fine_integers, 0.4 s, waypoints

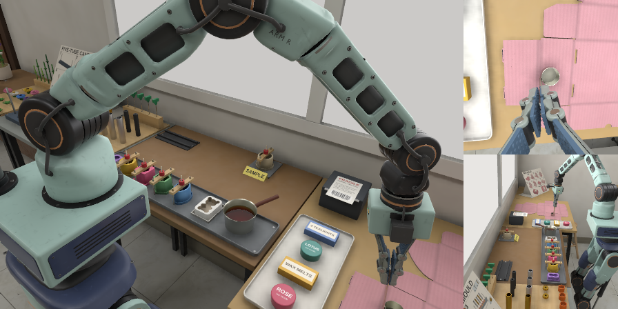R 293 -557 120, 4 -16 -99, 29 -94 16, 2. Base. Camera -229 -519 634, 72 47 -52, 56 -83 3
29301,-55685,11981,29487,4397,242,193,0,0,0

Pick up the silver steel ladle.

29357,-55372,16332,29480,4398,245,48,1,-12,2
